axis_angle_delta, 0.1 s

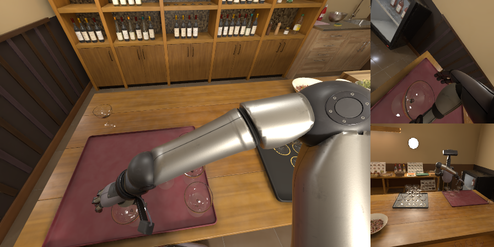R 212 191 1064, 0 0 -100, -21 98 0, 81, tips 13 -18 99, 18 97 100, 4 98 101, -11 98 97. Base. Camera 130 10 1499, 68 9 -72, 13 -99 0

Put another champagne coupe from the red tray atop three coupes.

position: 0.0 -0.1 -0.2; thumb: 0.0 0.0 0.0; index: 0.0 0.0 0.0; middle: 0.0 0.1 -0.1; ring: 0.0 0.0 0.0
base: 0.0 0.0 0.0
